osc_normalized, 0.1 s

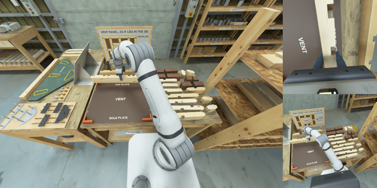R 643 302 142, 2 0 -100, 100 -3 2, 37. Base. Head -2 52. Camera -1 147 718, 61 -2 -79, -4 -100 0

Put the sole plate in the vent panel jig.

[-0.140, -0.004, -0.001, 0.000, 0.000, 0.000, 0.52, 0.000, 0.000, 0.000, 0.000, 0.000]
